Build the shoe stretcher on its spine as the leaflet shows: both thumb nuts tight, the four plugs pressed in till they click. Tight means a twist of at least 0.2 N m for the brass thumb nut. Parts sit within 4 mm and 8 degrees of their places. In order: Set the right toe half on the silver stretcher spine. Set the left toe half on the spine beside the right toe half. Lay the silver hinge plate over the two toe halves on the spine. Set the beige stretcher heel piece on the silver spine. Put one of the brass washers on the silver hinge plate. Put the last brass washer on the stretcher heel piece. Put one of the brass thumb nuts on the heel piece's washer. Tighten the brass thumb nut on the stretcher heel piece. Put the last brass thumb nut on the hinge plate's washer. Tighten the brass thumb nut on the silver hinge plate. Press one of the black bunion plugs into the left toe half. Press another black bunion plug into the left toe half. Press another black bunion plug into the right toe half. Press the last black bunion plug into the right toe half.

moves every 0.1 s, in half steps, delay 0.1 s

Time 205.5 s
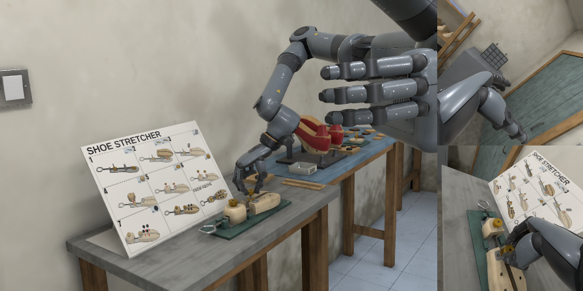C512 R519595533500600501400500500016t517532623i525563624m506565624r486543556e574492597 L536506370411505545545499589096t517513622i529394623m506393625r482393621e551456426

R500510500t503523491i499489496m500487494
R500510500
R500508500t503522491
hold
Rt503525490i499488496m500486494
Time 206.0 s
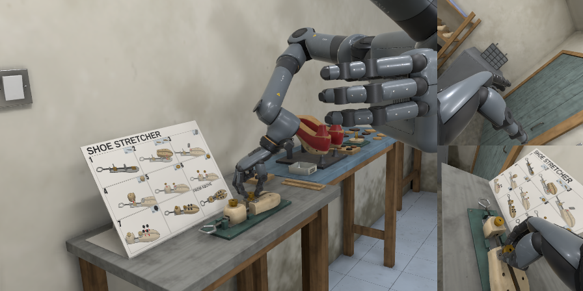C512 R519597533499600501400499500016t517531623i525563624m506565624r486543556e572493596 L536506370411505545545499589096t517513622i529394623m506393625r482393621e551456426

Rt503527489i499487496
Rt504528488i499487495m500485493
R502502501500504500500
R501502498500528500500t503526490i499487496m500486494
R501502498500556500500
R499504497500582500500
R499504497499600502500t503524491i499488496e420536453
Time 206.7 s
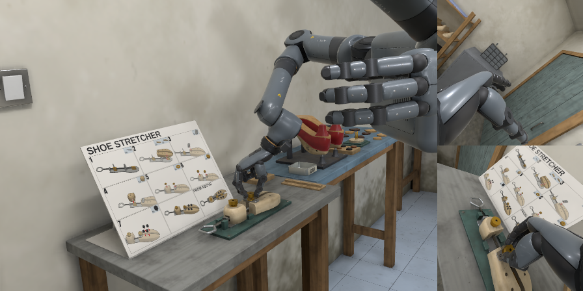C512 R519597533499600501402499521016t517532623i525563624m506565624r486543556e568496595 L536506370411505545545499589096t517513622i529394623m506393625r482393621e551456426

R500504500499610502500t503523491i499489496m500487494
R500504500498612499500t503522492m500487495
R501502498498612499500i499490496
R503502499500610500500
R503504499500610500500
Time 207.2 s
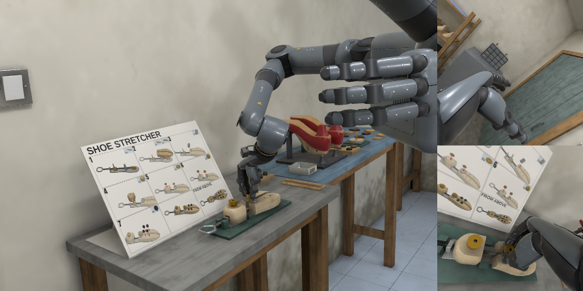C512 R518597533499600501464499593016t517532623i525563624m506566624r486543556e550507582 L536506370411505545545499589096t517513622i529394623m506393625r482393621e551456426

R503504499498610499500t502523491i499488496m500486494e480528472
R503502499497610501500t502525491i499487496m500485494
R504502500497612501500t502526489i499486495m500485493e500524496
R504502500497610501500t502527489
R504502500497610501500
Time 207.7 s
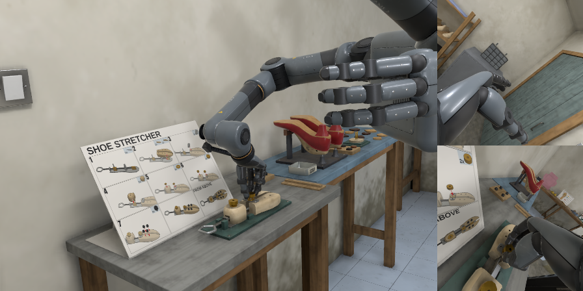C512 R517597534499600502562499578016t518532623i525563624m506565624r486543556e546516577 L536506370411505545545499589096t517513622i529394623m506393625r482393621e551455426

R504502500497612501500m500485494
R505502498497608501500t501521493i499490497m500489496
R503502497497592501500t500507498i500497499m500496499
R503502497497566501500t500500499i500501500m500501500
R502502496498512499500t500499500i500502500m500502500
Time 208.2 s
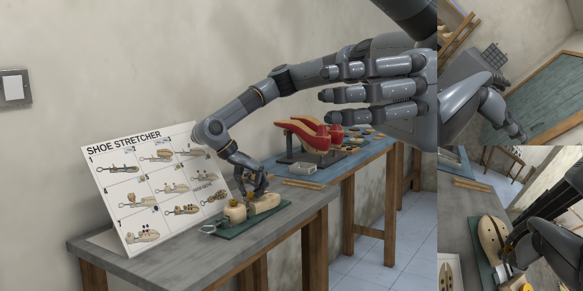C512 R518597535499600503600501492016t518531623i525563624m506565623r486543556e554521583 L536506370411505545545499589096t517513622i529394623m506393625r482393621e551455426

R500502496498458499500i500503500m500503500
R498502495500420500500t500499500i500503500m500503500
R498500495501400498500i500503500
R500498496503392499500m500499500
R502498496503388499500m500499500
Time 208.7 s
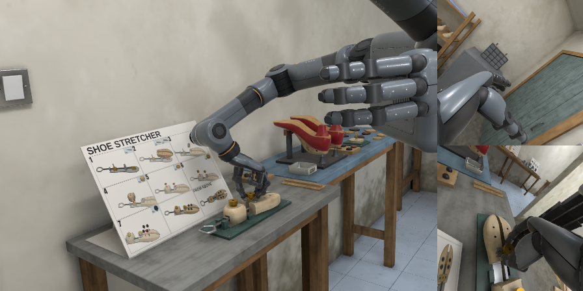C512 R518598534500600501595500531024t518527623i525567624m506568623r486543556e550520579 L536506370411505545545499589096t517513622i529394623m506393625r482393621e551455426

R499498497503388499500e482466486
R499498497503388499500i500499500
R499498497503390499500
R502498496503390499500
R502496496501390498500i500498500
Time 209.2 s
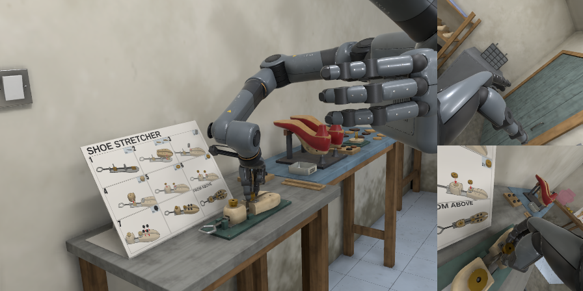C512 R518598533500600501521499598024t518527623i525568624m506568623r486543556e546512577 L536506370411505545545499589096t517513622i529394623m506393625r482393621e552456426

R501498498501390498500
R503498499502392501500
R503498499502392501500t499501501i500502501m500502501r500497511
R503498499501392498500t499503501e563450547
R504498500501394498500
